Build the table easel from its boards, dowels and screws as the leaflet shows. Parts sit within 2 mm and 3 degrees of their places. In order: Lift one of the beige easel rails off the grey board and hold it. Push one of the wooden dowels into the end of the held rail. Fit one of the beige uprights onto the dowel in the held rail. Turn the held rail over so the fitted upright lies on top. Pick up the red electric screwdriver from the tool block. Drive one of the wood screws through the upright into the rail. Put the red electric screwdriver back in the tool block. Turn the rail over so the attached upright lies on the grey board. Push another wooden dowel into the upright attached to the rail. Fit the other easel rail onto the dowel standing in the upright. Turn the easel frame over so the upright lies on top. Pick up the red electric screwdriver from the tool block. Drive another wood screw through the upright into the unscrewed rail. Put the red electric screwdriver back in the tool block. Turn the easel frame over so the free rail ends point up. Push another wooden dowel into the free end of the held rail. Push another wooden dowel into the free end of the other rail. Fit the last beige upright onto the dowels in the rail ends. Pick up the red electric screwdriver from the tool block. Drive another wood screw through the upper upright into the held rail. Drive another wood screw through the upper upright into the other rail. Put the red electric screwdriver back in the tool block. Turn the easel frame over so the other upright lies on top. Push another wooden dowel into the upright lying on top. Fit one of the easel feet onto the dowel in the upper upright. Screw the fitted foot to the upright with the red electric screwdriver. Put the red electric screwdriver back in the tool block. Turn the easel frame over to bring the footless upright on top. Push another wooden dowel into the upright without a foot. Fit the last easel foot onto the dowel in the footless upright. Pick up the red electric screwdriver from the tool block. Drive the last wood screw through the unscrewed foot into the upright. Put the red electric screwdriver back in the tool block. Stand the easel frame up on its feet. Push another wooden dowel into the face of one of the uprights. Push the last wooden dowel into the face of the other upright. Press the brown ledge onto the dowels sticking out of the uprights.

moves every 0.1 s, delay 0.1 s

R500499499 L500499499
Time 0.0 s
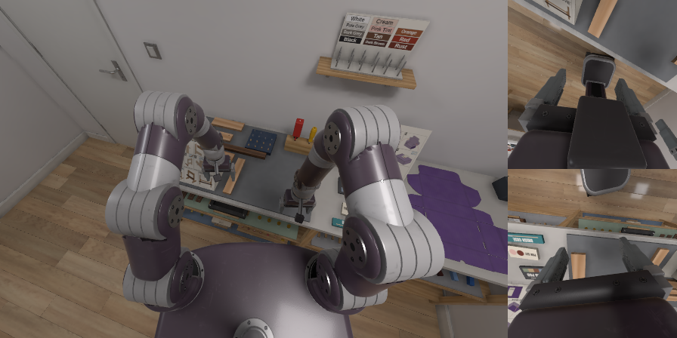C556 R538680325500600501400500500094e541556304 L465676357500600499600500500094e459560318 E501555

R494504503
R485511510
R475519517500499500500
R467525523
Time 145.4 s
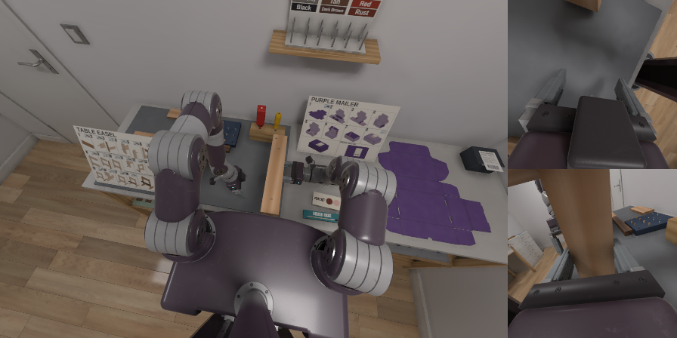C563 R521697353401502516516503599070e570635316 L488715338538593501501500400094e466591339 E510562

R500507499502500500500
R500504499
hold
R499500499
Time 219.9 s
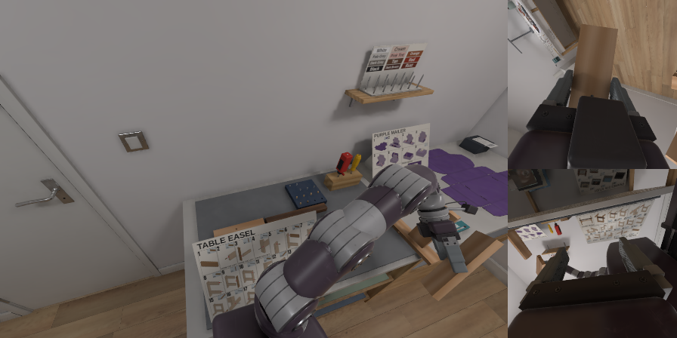C542 R566703216474499597403500474094e593637149 L643643302524562425551557564070e576576315 E575542

L519487459504521481500
L519487460504521480500
L518488461504520480500
L518488462503520479500
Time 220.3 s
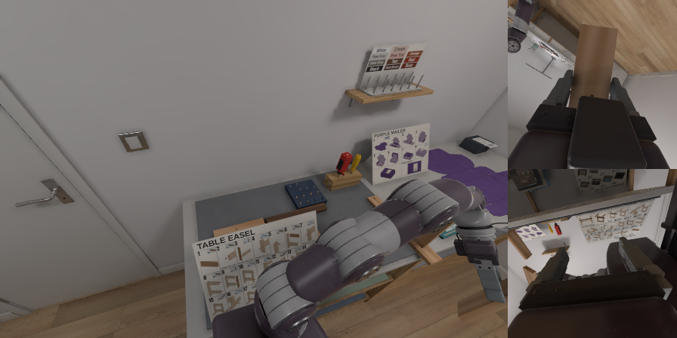C542 R566703216474499597403500474094e593637149 L652638284516562423583533545070e582579306 E575542

L518488463503519479500
L514490470502515483500
L510492479501511487500
L506494488501507491500
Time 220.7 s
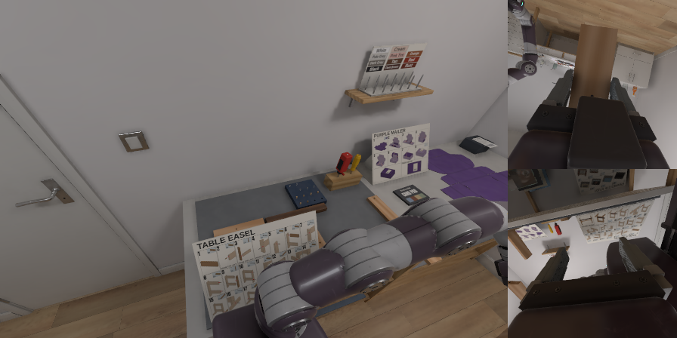C542 R566703216474499597403500474094e593637150 L660634269513562422597506522070e586583299 E575542

L502497495500503495500
hold
hold
hold
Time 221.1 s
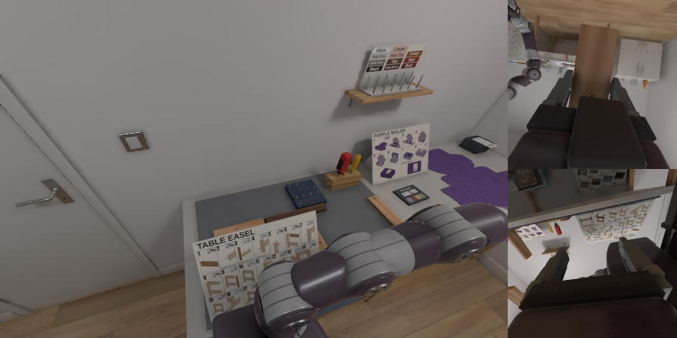C542 R566703216474499597403500474094e593637150 L661633267514561422599499517070e587584298 E575542

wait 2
R498499501 L498499502
R498499502
L497499502
hold
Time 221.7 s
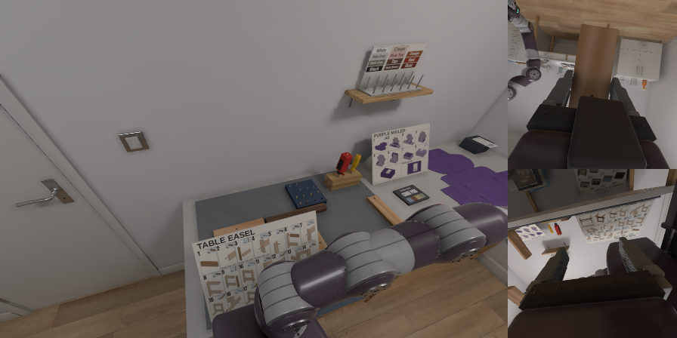C542 R566703216474499597403500474094e593637150 L661634267514561422599500517070e586583298 E575542

hold
hold
R499496500 L499496501
R499491500e501490501 L499490501e501494500
R499484501e501484501 L498483500e501485500
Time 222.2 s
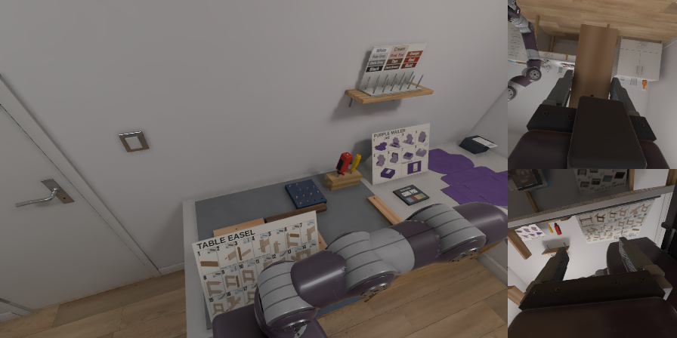C542 R565702216474499597403499474094e593635150 L661633267514561422599500517070e586582298 E575542

R499478501e501478501 L498477500e501481500
R499473500e502473500 L498473501e500480500
R499476500e502476500 L498475501e501481500
R499479500e501480501 L498478501e501482500
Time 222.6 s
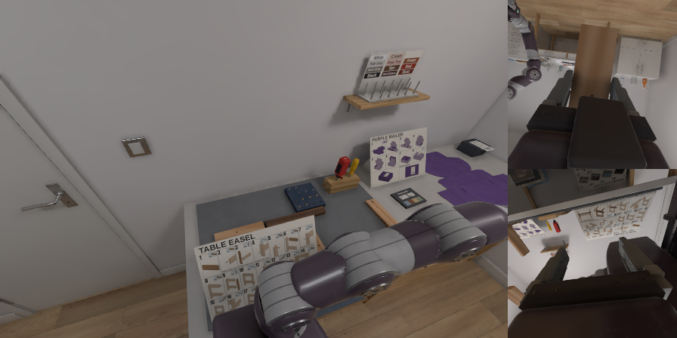C542 R566701216474500597403500474094e593634150 L661632267514561422598500517070e586582298 E575542

R499480501e501481501 L499480500e501483500
R498480501e501481501 L499479501e501482500
R498480500e500480501 L498479501e501482500
R499481500e500481501 L498480501e501482500
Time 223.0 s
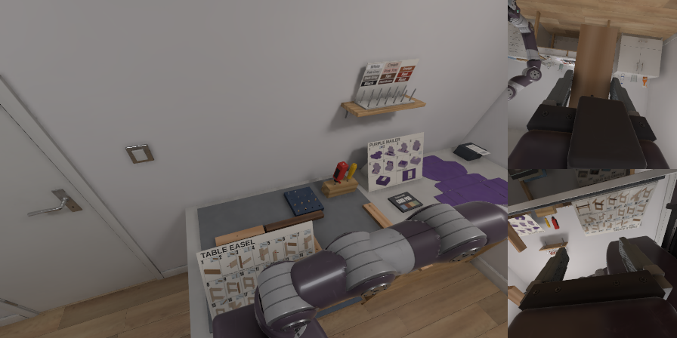C542 R565701216474499597403500474094e593634150 L661632267514561422599500517070e586582298 E575542

R499480501e501480501 L498479500e501482500
R499481501e501481501 L498480500e501482500
R499483500e500483501 L498482501e501483500
R499489500e500489501 L498488501e502487501
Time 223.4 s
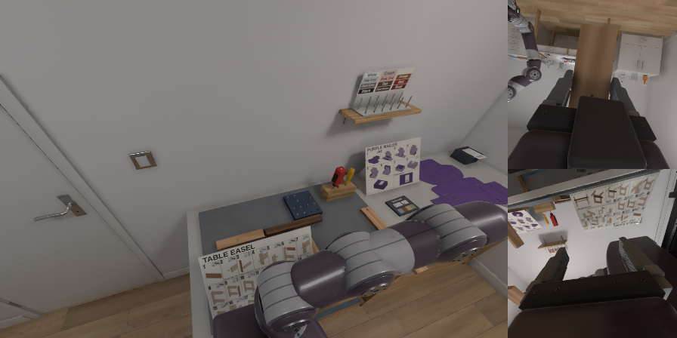C542 R566701216474499597403500474094e593635150 L661632267514561422599500517070e586582298 E575542

hold
hold
hold
hold
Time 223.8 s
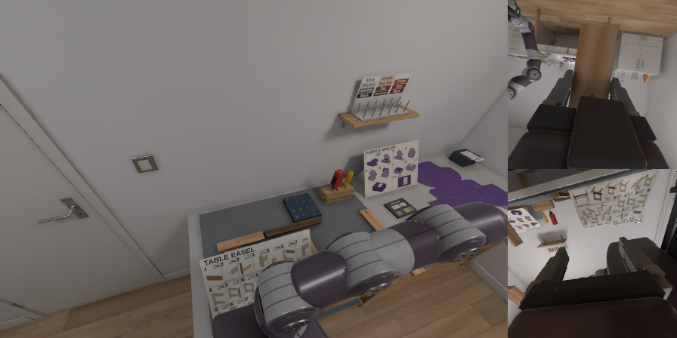C542 R566703216474499597403500474094e593637150 L661634267514561422599500517070e586583298 E575542

hold
B500497500
B500487500
B501472500
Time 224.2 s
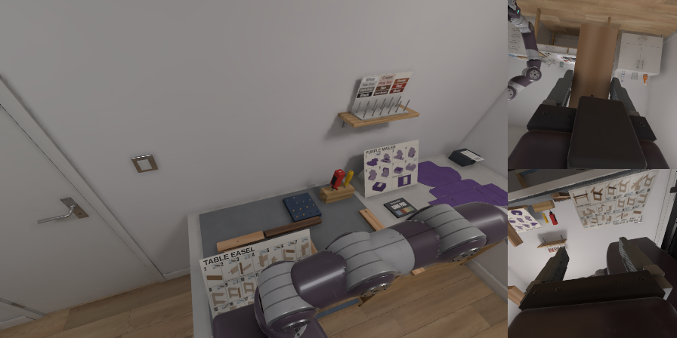C543 R566703215474500597403500474094e594637148 L661633267514561422599500517070e587583296 E575542

B501460500
B501454499
B501455499
B501464500
